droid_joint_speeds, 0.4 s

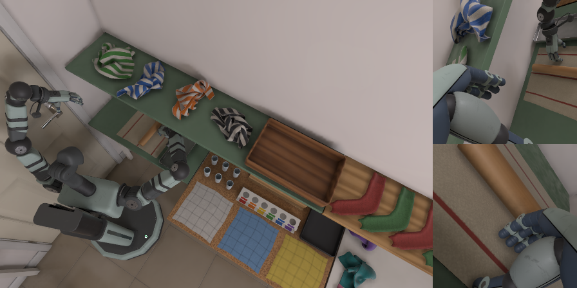R joints 144 48 31 100 26 -40 -93, 498 -231 13, 1 0 -100, 36 93 1, 53, tips 13 6 104, 18 72 106, 3 72 105, -11 72 102. L joints 170 14 38 43 -46 -103 22, 347 103 462, 6 5 -100, -66 76 0, 81, tips 13 10 103, 18 -89 104, 3 -90 105, -11 -90 102. Torso joints 438. Base. Camera -144 -602 1431, 42 3 -91, 19 -98 6

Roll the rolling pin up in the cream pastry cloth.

[-0.05, -0.04, 0.01, -0.02, -0.02, 0.01, 0.02, 0.50, 0.000, 0.012, 0.000, 0.000, -0.016, 0.000, 0.000, -0.017, 0.000, 0.000, -0.017, 0.000, -0.01, 0.00, 0.00, -0.01, 0.00, 0.00, 0.00, 0.00, 0.000, 0.000, 0.000, 0.000, 0.000, 0.000, 0.000, 0.000, 0.000, 0.000, 0.000, 0.000, 0.000, 0.000, 0.000, 0.000]
